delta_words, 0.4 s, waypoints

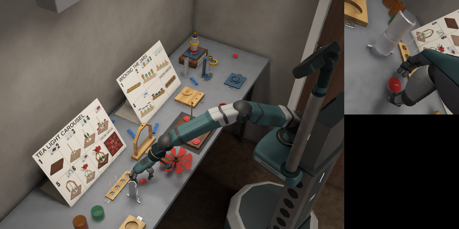R -122 1447 1051, -2 100 0, -96 -2 -28, 50, tips 15 14 124, 24 79 126, 6 80 125. Base. Camera 1477, 1 70 72, 100 -1 0

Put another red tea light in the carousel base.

R down 13 tipaway 0 open 1t500500500i500500500m500500500
